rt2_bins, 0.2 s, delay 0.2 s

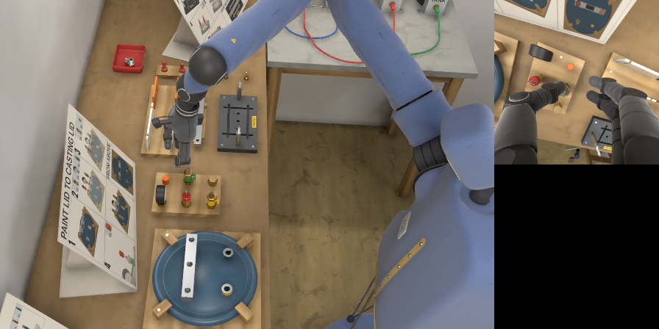R 771 -202 134, 17 -1 -98, 46 -88 9, 38, tips 0 -31 176, 15 30 178, -15 30 178. Base. Camera 467 826 1389, 6 -63 -77, -98 -19 7

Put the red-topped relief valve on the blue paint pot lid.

0 114 151 123 127 138 144 192 128 128 128 128 128 128 128 128 128 128 128 128
